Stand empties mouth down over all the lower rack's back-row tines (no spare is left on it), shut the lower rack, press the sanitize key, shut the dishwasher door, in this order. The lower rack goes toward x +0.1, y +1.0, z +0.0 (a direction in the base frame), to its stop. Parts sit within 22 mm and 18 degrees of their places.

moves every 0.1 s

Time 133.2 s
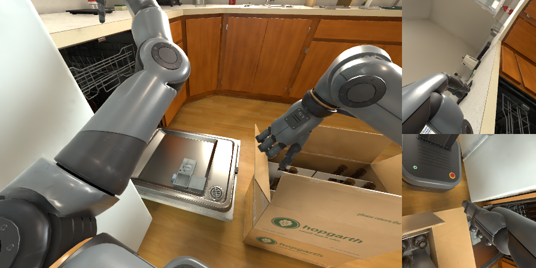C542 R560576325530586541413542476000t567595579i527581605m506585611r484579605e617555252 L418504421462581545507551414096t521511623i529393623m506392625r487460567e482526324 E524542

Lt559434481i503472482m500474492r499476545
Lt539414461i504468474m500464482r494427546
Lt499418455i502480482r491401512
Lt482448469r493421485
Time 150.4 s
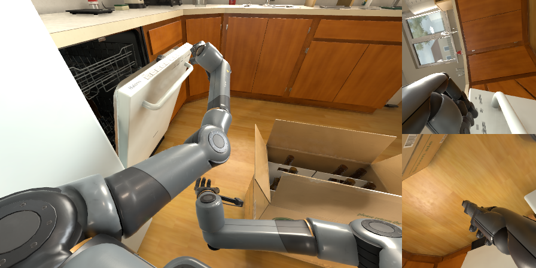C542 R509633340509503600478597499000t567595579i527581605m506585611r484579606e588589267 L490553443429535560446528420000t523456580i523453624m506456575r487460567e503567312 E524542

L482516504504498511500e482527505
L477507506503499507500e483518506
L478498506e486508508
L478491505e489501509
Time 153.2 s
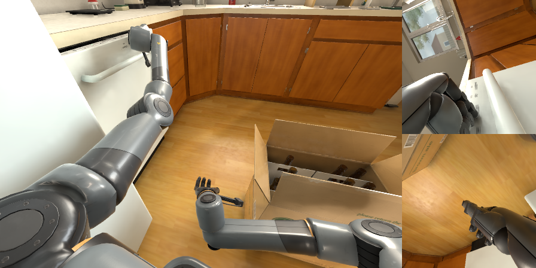C542 R509634340509503600477597499000t567595579i527581605m506585611r484579606e588589267 L425537459424525560445525420000t523457581i524453624m506456575r487460567e468556331 E524542

L492500502
L495500501
L492500501
L490500502
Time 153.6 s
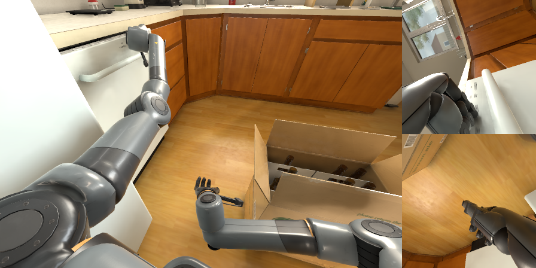C542 R509634340509503600477597499000t567595579i527581605m506585611r484579606e588589267 L423537460424525561445525421000t523457581i523454623m506456575r487460567e466555332 E524542

L500500500
Li500499500
R499500500 L499501499i500499500
L498499499
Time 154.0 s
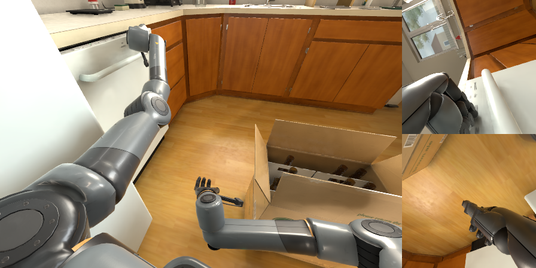C542 R509634340509503600477597499000t567595579i527581605m506585611r484579606e588589267 L423537460424525560445525420000t523457581i523453624m506456575r487460567e467555332 E524542

R500500500 L499499500
hold
L500499499
L504498498
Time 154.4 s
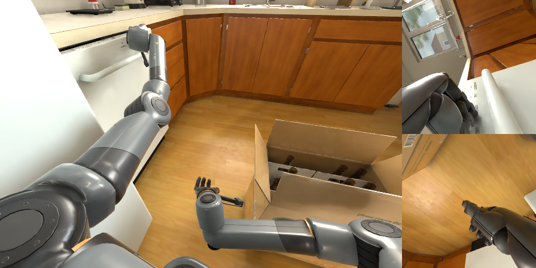C542 R509634340509503600478597499000t567595579i527581605m506585611r484579606e588589267 L424537460424525560445525420000t523457581i523453624m506456575r487460567e467555332 E524542

L511497494
L521494487
R501500500 L527491477
L526487465
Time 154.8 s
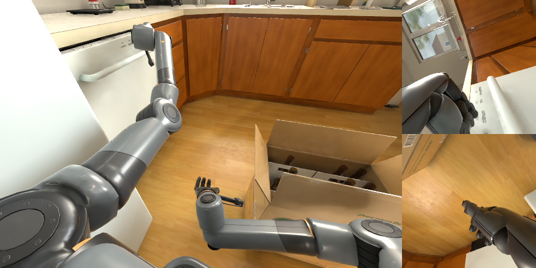C542 R509634340509503600478597499000t567595579i527581605m506585611r484579606e588589267 L431535454424525560445525420000t523457581i523453624m506456575r487460567e476560329 E524542

L523485456
L520484453e537516479
L517486456e532511480
L511490468e522506485
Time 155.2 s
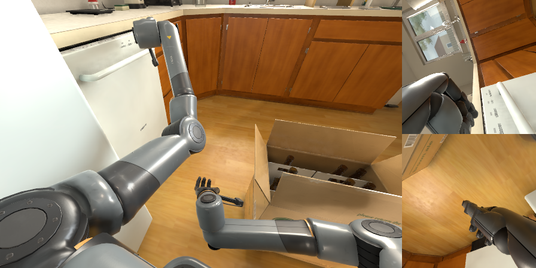C542 R509634340509503600478597499000t567595579i527581605m506585611r484579606e588589267 L440528436424525561445526421000t523457581i523453624m506456575r487460567e491567321 E524542

L506494481
R499500500 L502497492
hold
hold
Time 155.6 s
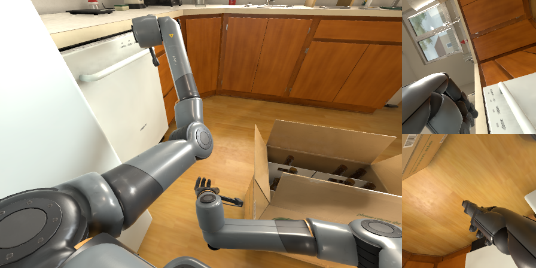C542 R509634340509503600478597499000t567595579i527581605m506585611r484579606e588589267 L441527431424525560445525420000t523457581i523453624m506456575r487460567e494568319 E524542

hold
hold
hold
hold
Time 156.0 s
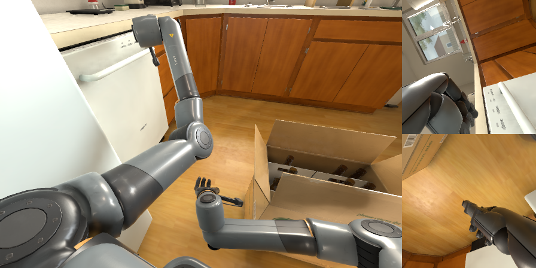C542 R509634340509503600478597499000t567595579i527581605m506585611r484579606e588589267 L441527431424525560445525420000t523457581i523453624m506456575r487460567e494568319 E524542

hold
hold
hold
hold
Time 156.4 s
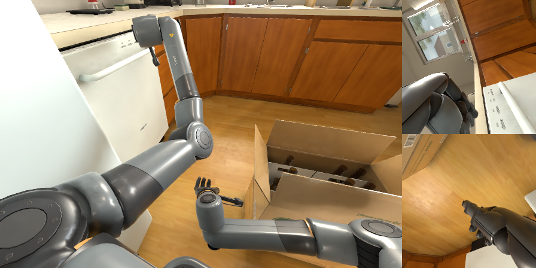C542 R509634340509503600478597499000t567595579i527581605m506585611r484579606e588589267 L441527431424525560445525420000t523457581i523453624m506456575r487460567e494568319 E524542

hold
hold
hold
hold
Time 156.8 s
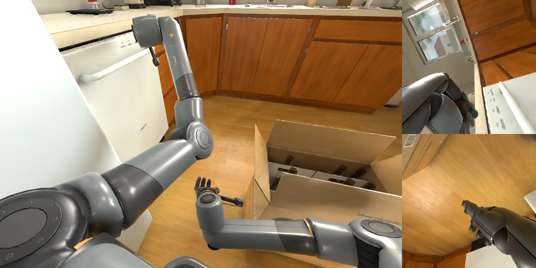C542 R509634340509503600478597499000t567595579i527581605m506585611r484579606e588589267 L441527431424525560445525420000t523457581i523453624m506456575r487460567e494568319 E524542

hold
hold
hold
hold
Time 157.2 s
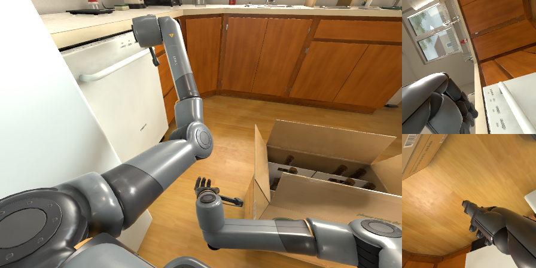C542 R509634340509503600478597499000t567595579i527581605m506585611r484579606e588589267 L441527431424525560445525420000t523457581i523453624m506456575r487460567e494568319 E524542

done
